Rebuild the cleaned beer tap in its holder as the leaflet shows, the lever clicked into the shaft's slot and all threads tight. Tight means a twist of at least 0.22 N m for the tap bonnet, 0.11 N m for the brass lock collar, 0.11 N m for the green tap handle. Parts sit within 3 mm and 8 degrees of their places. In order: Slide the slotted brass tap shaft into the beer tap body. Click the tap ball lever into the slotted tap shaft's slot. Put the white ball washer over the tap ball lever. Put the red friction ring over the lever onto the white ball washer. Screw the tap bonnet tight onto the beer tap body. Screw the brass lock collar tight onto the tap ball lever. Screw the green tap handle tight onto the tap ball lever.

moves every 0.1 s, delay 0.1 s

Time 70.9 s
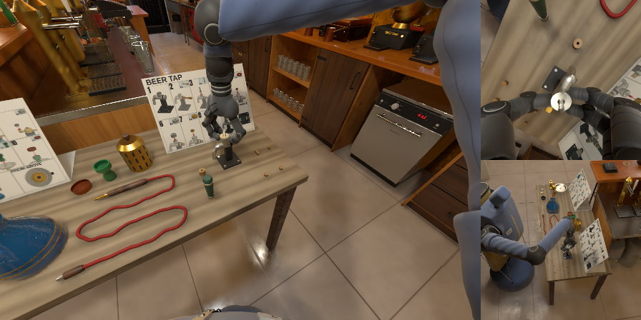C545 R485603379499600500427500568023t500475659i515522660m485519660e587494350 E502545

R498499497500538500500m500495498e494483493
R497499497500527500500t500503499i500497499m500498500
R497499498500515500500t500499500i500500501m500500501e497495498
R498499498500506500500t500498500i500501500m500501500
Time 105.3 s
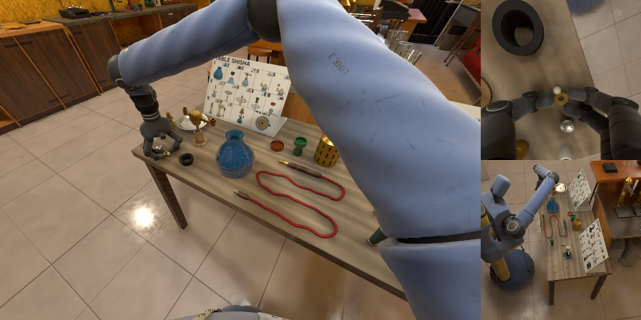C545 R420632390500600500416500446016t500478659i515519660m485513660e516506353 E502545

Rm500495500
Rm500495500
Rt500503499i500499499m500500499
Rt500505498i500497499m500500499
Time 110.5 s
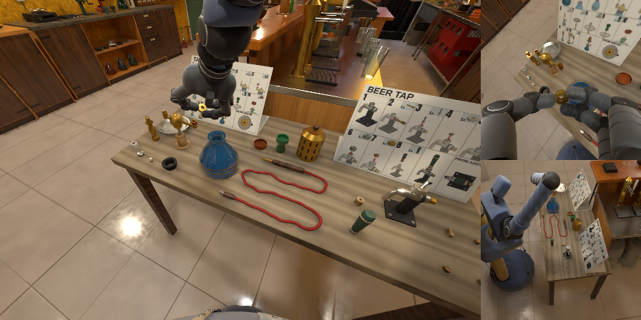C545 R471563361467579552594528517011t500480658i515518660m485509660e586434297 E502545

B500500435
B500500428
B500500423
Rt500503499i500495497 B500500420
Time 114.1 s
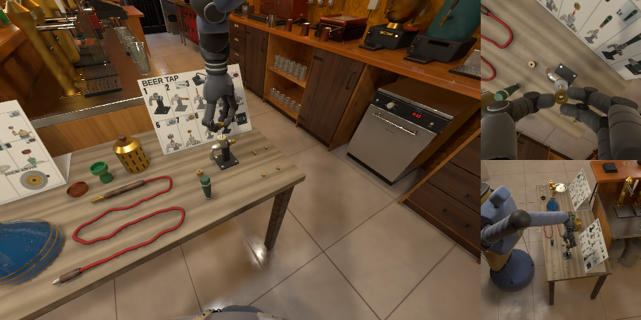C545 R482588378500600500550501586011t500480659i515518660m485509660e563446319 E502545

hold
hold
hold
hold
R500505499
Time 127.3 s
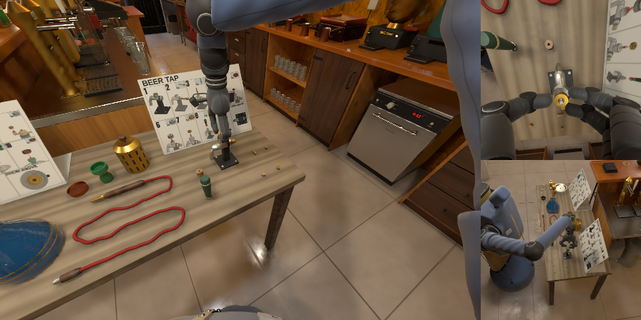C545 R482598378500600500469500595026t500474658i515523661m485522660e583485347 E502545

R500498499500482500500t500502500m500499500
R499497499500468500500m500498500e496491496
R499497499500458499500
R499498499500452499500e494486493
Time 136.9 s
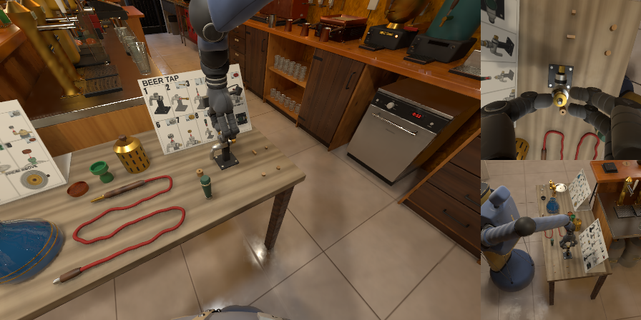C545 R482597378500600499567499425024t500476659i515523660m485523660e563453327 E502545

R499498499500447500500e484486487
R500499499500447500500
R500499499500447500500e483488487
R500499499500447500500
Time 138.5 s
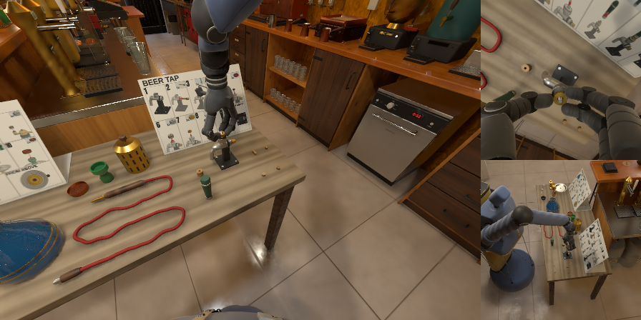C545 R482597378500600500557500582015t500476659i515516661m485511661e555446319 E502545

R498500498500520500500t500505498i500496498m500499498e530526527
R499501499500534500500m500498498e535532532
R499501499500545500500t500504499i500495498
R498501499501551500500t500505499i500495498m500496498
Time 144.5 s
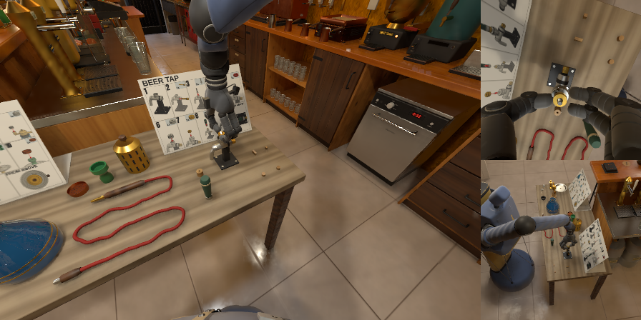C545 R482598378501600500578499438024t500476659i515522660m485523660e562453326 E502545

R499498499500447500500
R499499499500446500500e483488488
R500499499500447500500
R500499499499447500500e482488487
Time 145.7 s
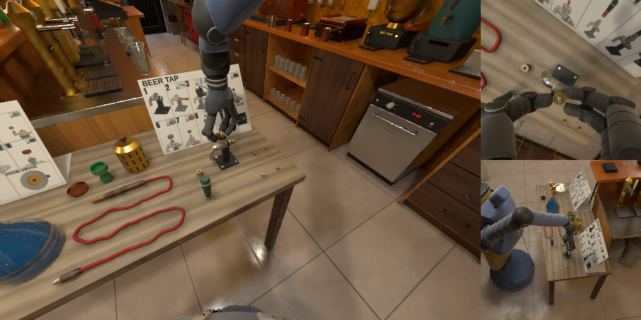C545 R482598378500600500557500582017t500476659i515515661m485514660e555447320 E502545

Ri500500499m500495500
Rm500495500
R499499499t500504499i500497499m500499499
R498499499500506500500t500510496i500493497m500496496e509510510
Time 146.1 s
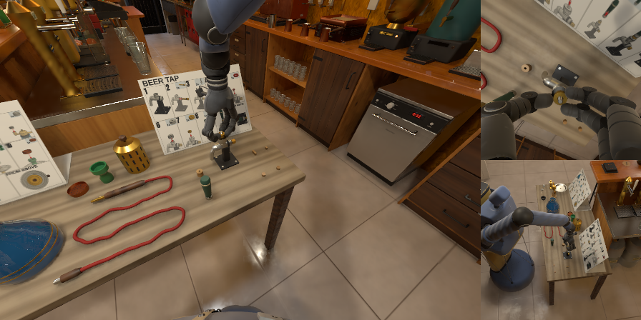C545 R482598378500600500557500582014t500476659i515516660m485510661e556447320 E502545

R498500499500519500500t500513494i500490495m500492495e520520520
R499500499500533500500t500510495m500492495
R499501499500545500500t500510495i500489495m500491495
R499501499500551499500t500512494i500488494m500490494
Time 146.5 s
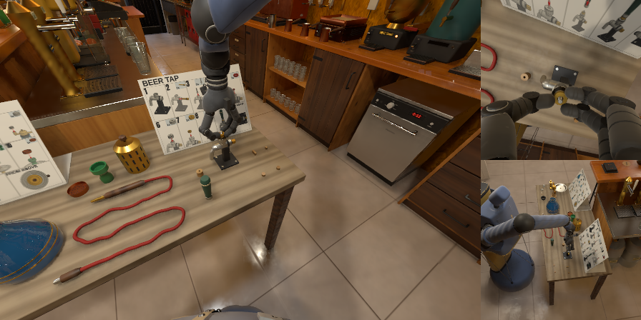C545 R482598378500600500586500552012t500479658i515516660m485511660e564453327 E502545

R499501500500554500500
R499501500501554500500e512518515
R499501500501554500500
R499501500500554500500
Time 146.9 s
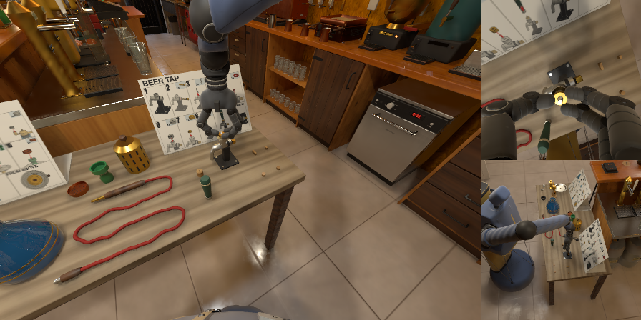C545 R482598378500600501598500478011t500479658i515515660m485510660e570460332 E502545

R500501501500553500500e511519514
R500501501500553500500
R500501501500552500500
R501501501500551500500e509518512
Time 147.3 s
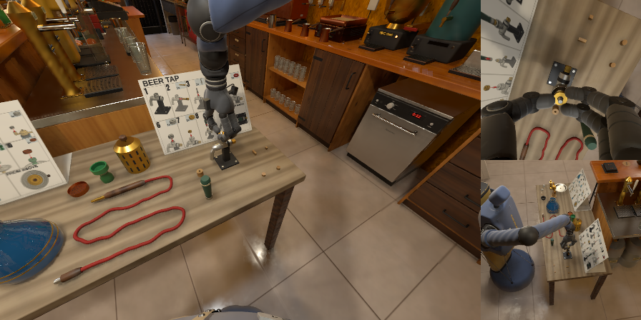C545 R482598378500600500556500417011t500479658i515515660m485510660e574467338 E502545

R501501500500551500500
R501501500500552500500e508517510
R501501500500552500500
R501501500500552500500
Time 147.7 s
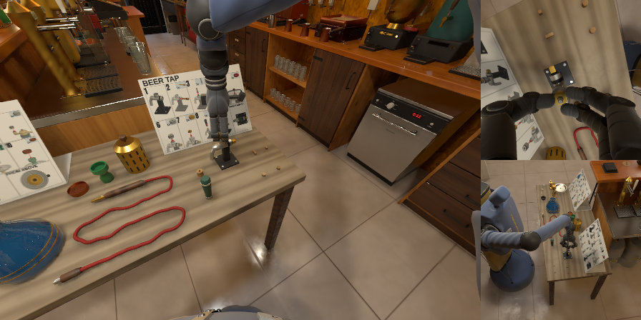C545 R481598378500600500487500401011t500479658i515515660m485510660e577473341 E502545

R502501499500552500500e509518510
R502501499500552500500
R502501498500551500500
R502501498500544500500e504509505
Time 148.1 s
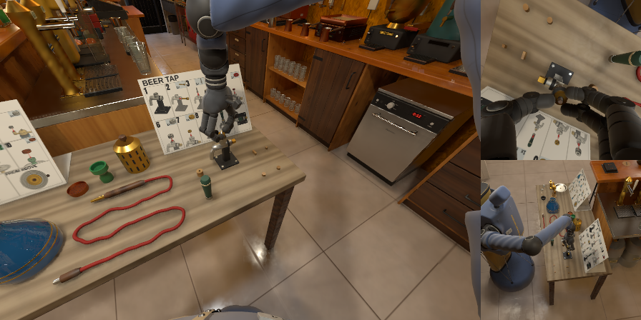C545 R482598378499600500424499435011t500479658i515515660m485510660e581480344 E502545

R501501498500531500500e499499500
R501501497501521499500i500487493
R501501497500518499500
R501501497500518500500
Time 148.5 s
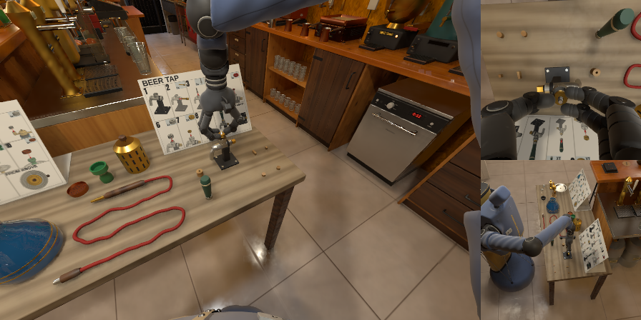C545 R482598379500600500406500467011t500479658i515516660m485511660e580480344 E502545

R501501497500517500500
R501501497500517500500
R501501497500517499500
R501501497501517499500
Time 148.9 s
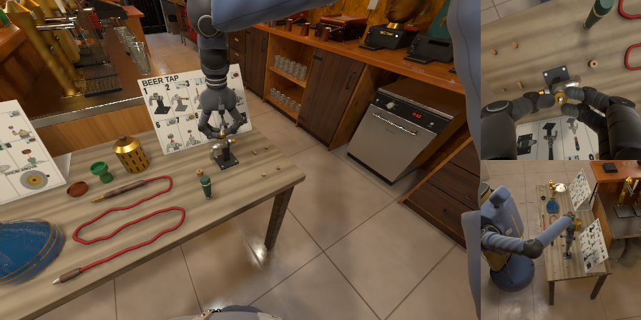C545 R482598379499600499400499491011t500479658i515516660m485511660e582482346 E502545

R500501497500517499500e501504502
R500501497500518500500e500500500
R500501497500518500500e499497499
R500501497500518500500
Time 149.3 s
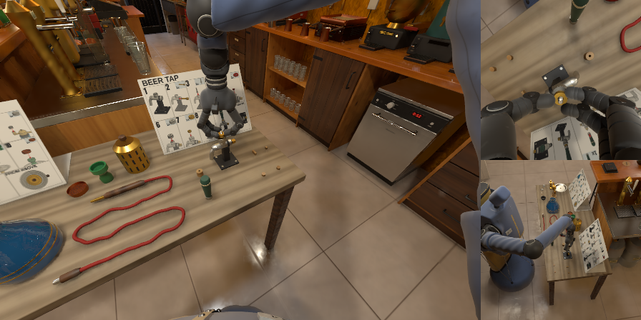C545 R482598379499600500401499516012t500479658i515516660m485511660e582482345 E502545

R500501497500518499500i500487492m500491495
R500501497500515499500
R500501497500511500500
R499499499500500500500
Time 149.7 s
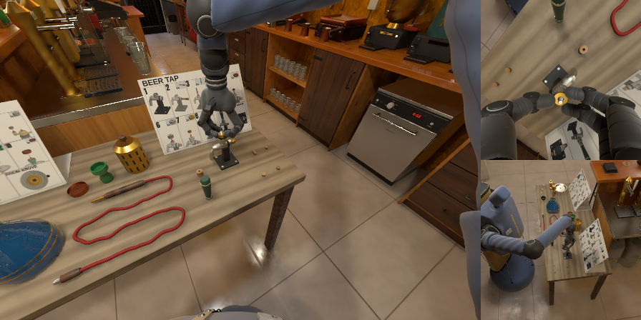C545 R482598379499600500406499535012t500480658i515515660m485512660e582484346 E502545

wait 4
Rt500510495
Rt500505498i500494497m500495498
Rt500499500i500501500m500501500
Rt500498500i500502500m500502500
Rt500497500i500503500m500503500
Rt500496500i500504500m500504500
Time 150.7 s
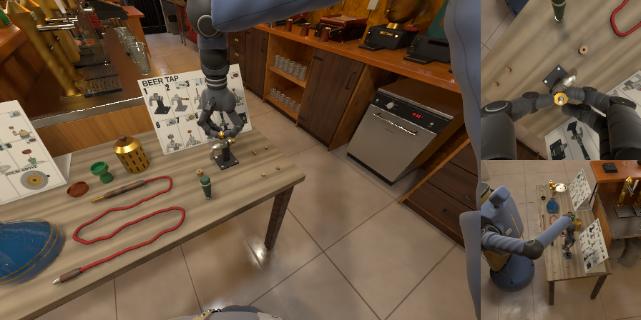C545 R482598379500600500405500532016t500477658i515517661m485513660e582483346 E502545

hold
Rt500499500i500503500m500504500
Rt500502500m500505500
hold
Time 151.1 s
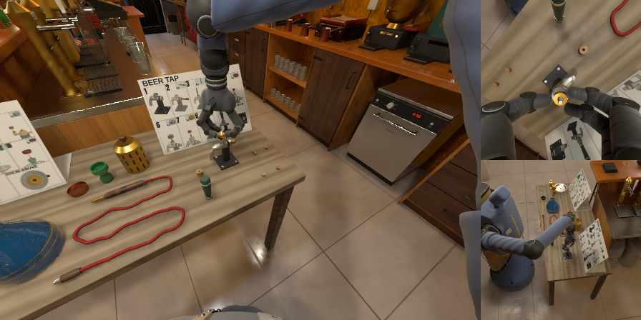C545 R482598379500600500405500532022t500475658i515521661m485518660e582483346 E502545

hold
R499493499t500493501i500508500m500510500e498492496
R499484499t500489502i500512500m500512500e495478488
R497478489501492500500e497471483
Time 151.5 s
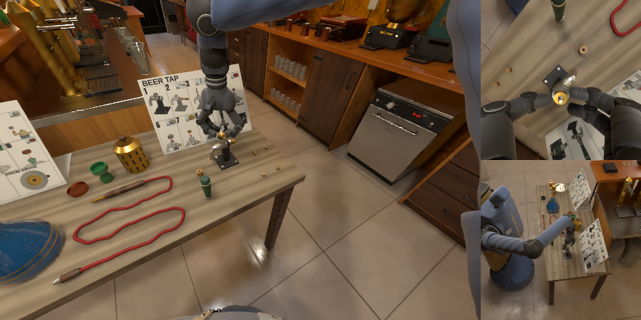C545 R482596378500600500405500532034t500471659i515527661m485527660e581479344 E502545

R494480474503480501500t500495500i500506499e502475483
R492486465504468501500e504481486
R491492465504460501500e504488490
R491496469503456500500e503496496
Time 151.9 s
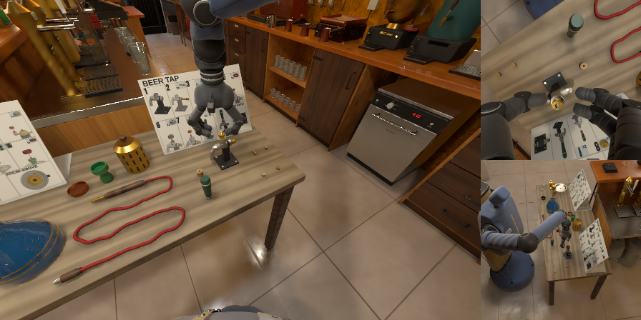C545 R479590367498600505400498492044t500466659i515533660m485532660e581470338 E502545

R493498473502455499500e501496497
R494499476501455498500e498492495
R494499477501456497500e495489493
R494500478501456497500e494490493
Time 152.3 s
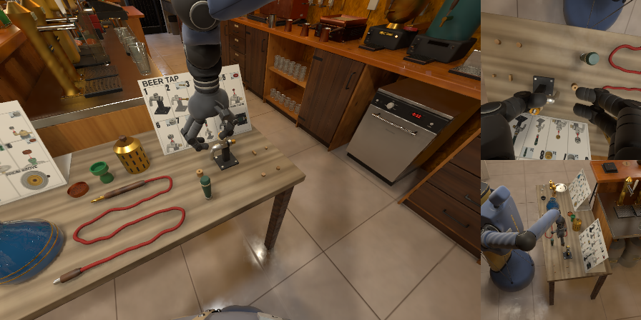C545 R476590357497600506426502433044t500466659i515533660m485532660e580466335 E502545

R494499479501455497500e495490493
R494500479500455497500e494491494
R494502478500456497500e492491495
R493504476499456497500e490492496
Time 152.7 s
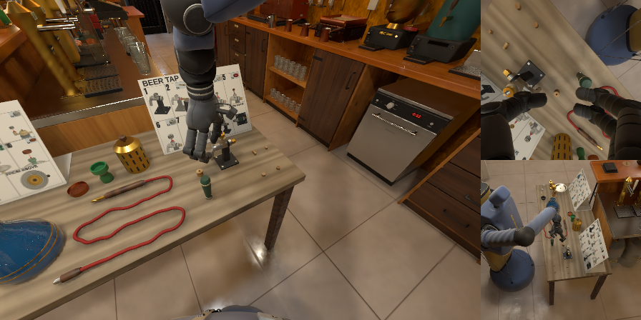C545 R474590348497600505481505402044t500466659i515533660m485532660e576461332 E502545

R493506474498456497500e488494497
R493512474497460497500e486498500
R493518475497466498500e484503504
R495520481498474498500
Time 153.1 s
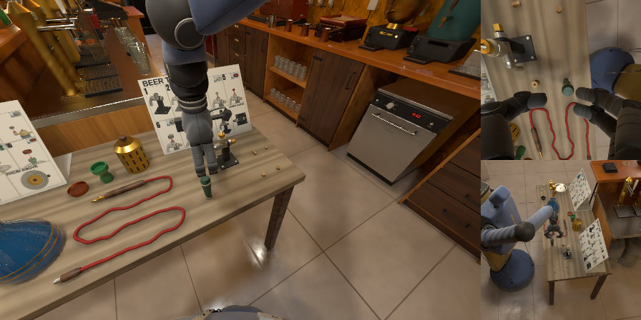C545 R471595338499600501538501408044t500466659i515533660m485532660e570459331 E502545

R497518489499483499500
R498511495499492500500
R499505498
hold
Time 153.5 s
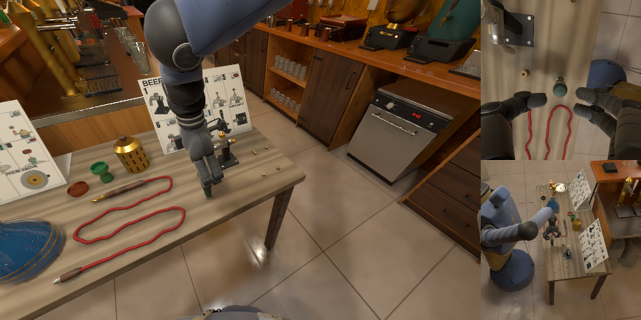C545 R471601335500600500553500415044t500466659i515533660m485532660e567461333 E502545

R499499499500500500500
hold
hold
R499504500
R498512500
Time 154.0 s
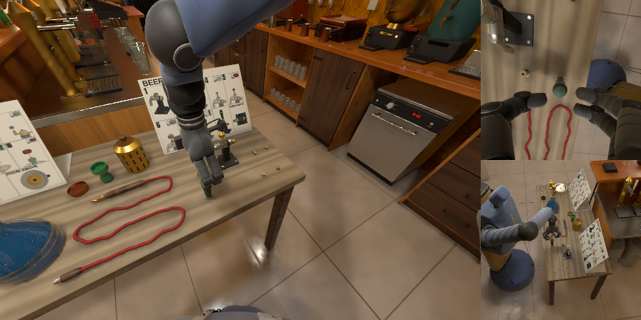C545 R471601335500600500553500415044t500466659i515533660m485532660e567462334 E502545

R498518500
R498520500
R499518499e495510509
R499513499t500503500m500499500
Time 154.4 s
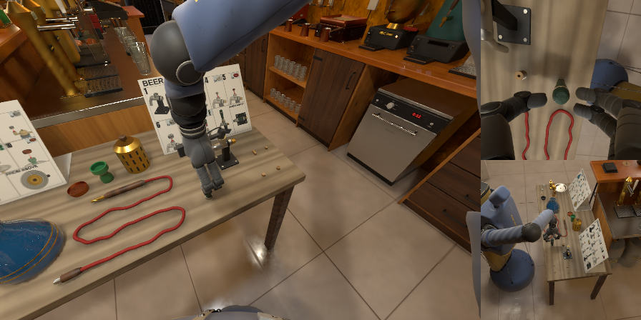C545 R471609335500600499553500415044t500466659i515533660m485532660e564466338 E502545

R499507499t500507500i500495501m500495500
hold
R500501499i500495500m500495500
Rt500503500i500494500m500495500
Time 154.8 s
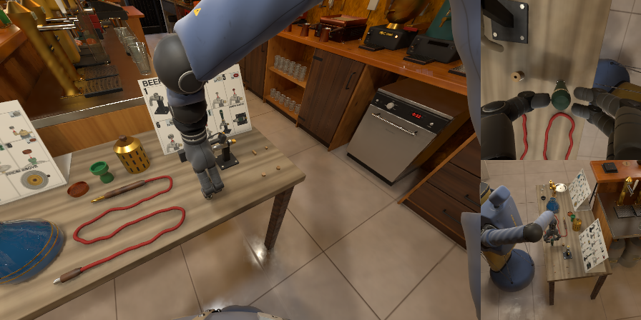C545 R471612335500600500553500415033t500472659i515528661m485528660e563468339 E502545

Ri500494500m500495500
Ri500495500m500495500
Rt500503500i500494500m500495500
Ri500494500m500495500
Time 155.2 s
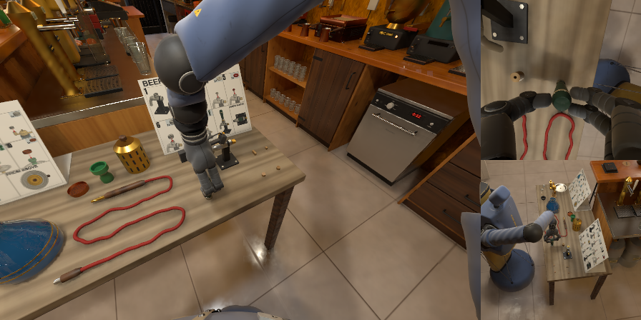C545 R471612335500600500553500415026t500474659i515523661m485522660e563468339 E502545

Rt500499500i500499500m500495500
Rt500498499m500494500
Rt500502498i500497498m500499499
Rt500506497i500495498m500499498
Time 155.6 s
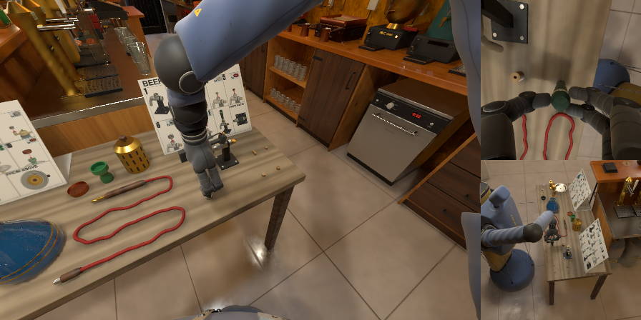C545 R471612335500600500553500415024t500473659i515521661m485517661e563468339 E502545

Rm500499498
Rt500506498i500495498m500497498
hold
Rt500506498i500494498
Rm500496499
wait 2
R499495500
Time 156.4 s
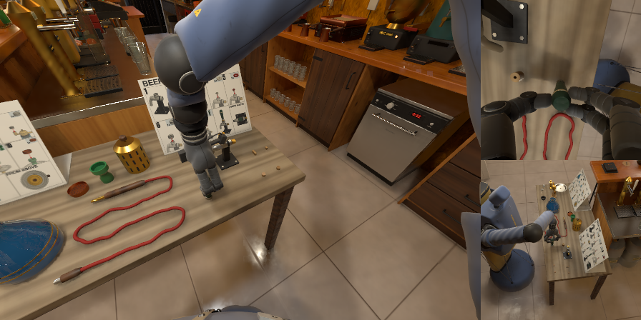C545 R471612335500600500553500415022t500475659i515521661m485518660e563468339 E502545

R499489500
R499482499501498500500
R499475499501495500500
R499463500502488501500e513477480
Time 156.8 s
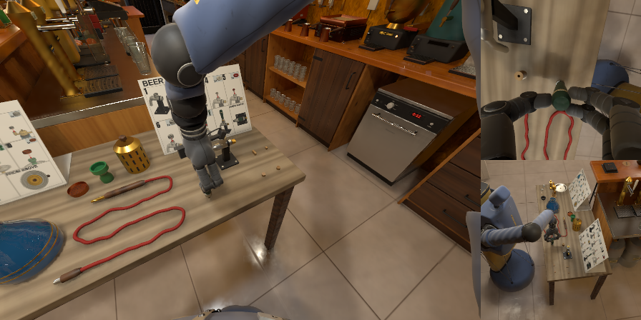C545 R471605335500600501555501417022t500475659i515520661m485518660e565464336 E502545

R500453503502480502500i500493497m500496498e518471473
R501448506503469501500t500507497m500495497e520468468
R502449510503460500500t500508497i500492496m500494497e518471468
R502457514503457499500e514475472
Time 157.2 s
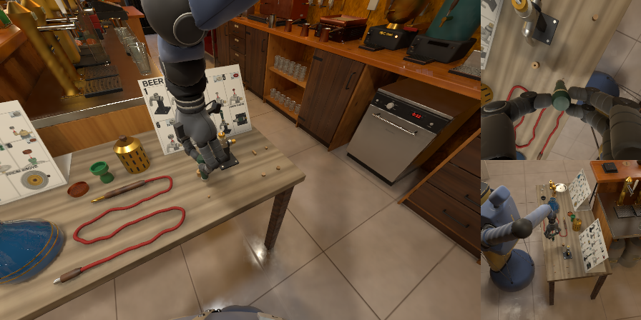C545 R471585338497600504584505446022t500475659i515520661m485518660e572451323 E502545

R503464517502456499500e510479476
R504472519502456498500
R505476523502457498500
R506482527501457497500e495484480
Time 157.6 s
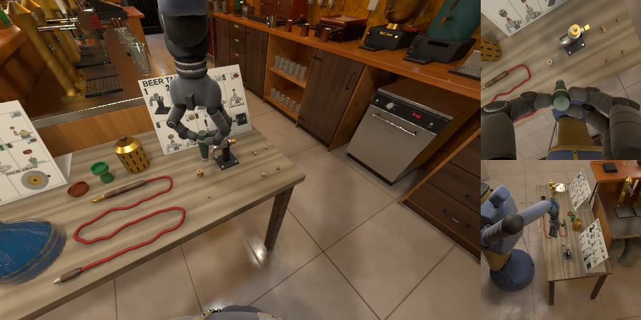C545 R473573346496600505600504506022t500476659i515520661m485518660e576444314 E502545

R507487530500458497500e489484481
R507491535500459497500e487490489
R510496541499460497500e486497498
R511499545498464497500e483500502
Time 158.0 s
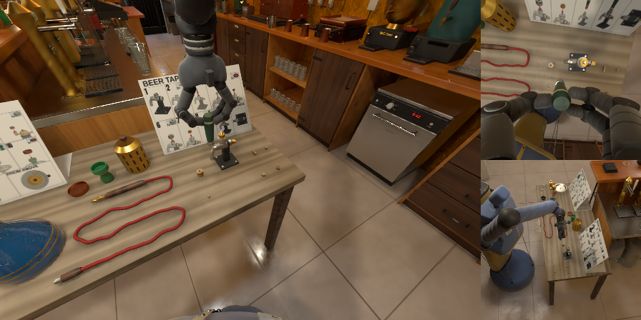C545 R477569361498600502579501562022t500476659i515520661m485518660e571439309 E502545

R510499543499472498500e482501505
R508498537500480498500
R506498526500488499500
R504499515500494500500
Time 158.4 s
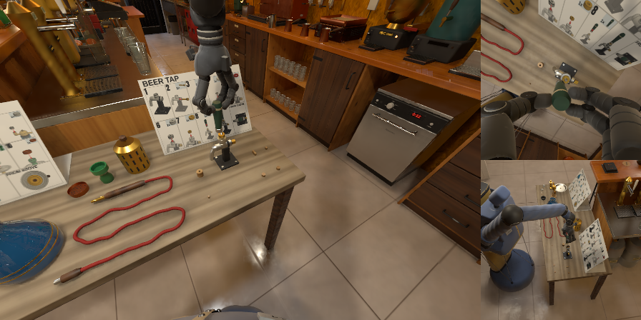C545 R481570377500600499556501583021t500476659i515520661m485518660e565439310 E502545

R502499506501498500500
hold
hold
hold
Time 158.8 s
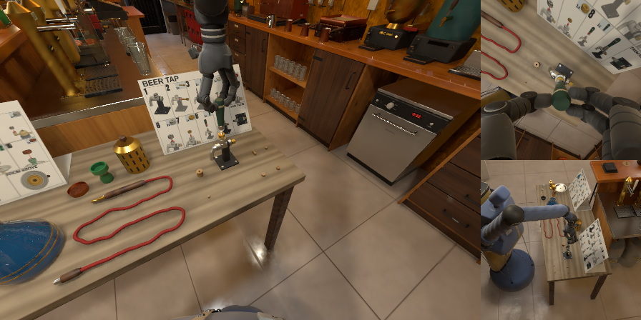C545 R482570379499600500554501584022t500476659i515520661m485518660e564439311 E502545

hold
R498504498502500499500
R498508497503499499500
R498509497
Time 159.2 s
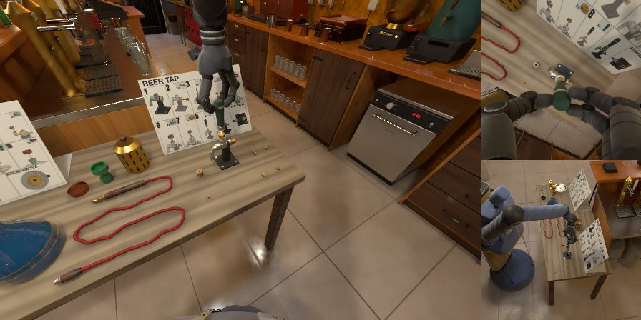C545 R482572378500600502554498584021t500476659i515520661m485518660e563439311 E502545

R499507498501500499500
R499506499
R498505499
hold
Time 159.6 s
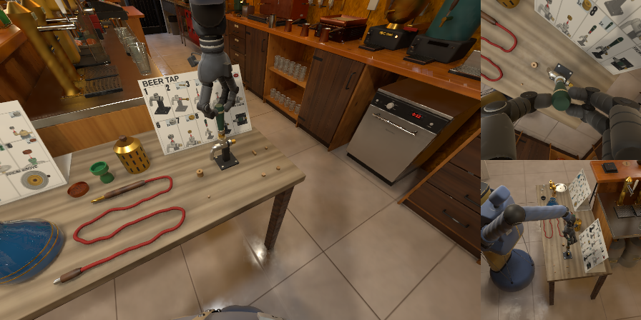C545 R482575378501600503554497584021t500476659i515520660m485518660e563440312 E502545

hold
R499500499500513500500
R499500499500527500500
R499500499500541500500
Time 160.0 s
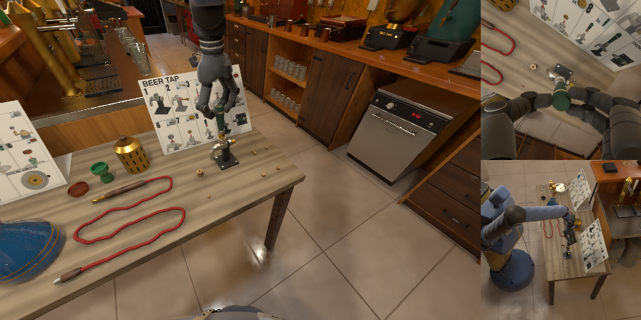C545 R482575378501600503568497573021t500476658i515520660m485518660e564442314 E502545

R498500499501550500500t500506498e508514516
R498500499501554500500
R498500499500555500500
R499500499500554500500e508518518
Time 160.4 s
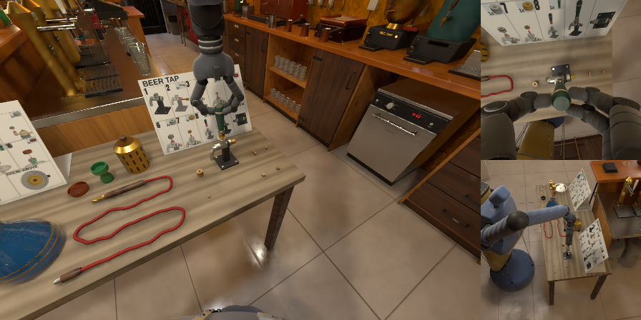C545 R482575378502600501600498508022t500476659i515520660m485518660e568448320 E502545

R499500499500553500500
R498500499500553500500e507517516
R499500500500552500500
R499500500500552499500
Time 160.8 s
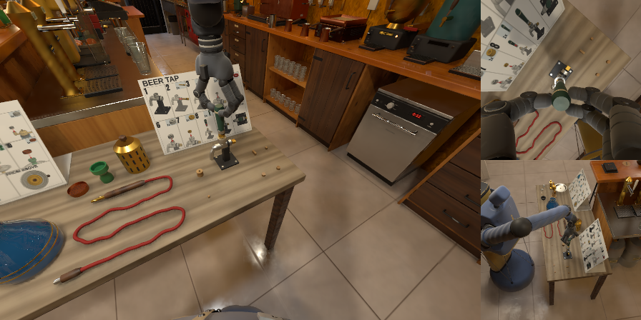C545 R481575378502600499577498437022t500475659i515520660m485518660e572454326 E502545

R499500499500552499500
R499500499500552500500e509518514
R500500499501552500500
R500500499501552500500
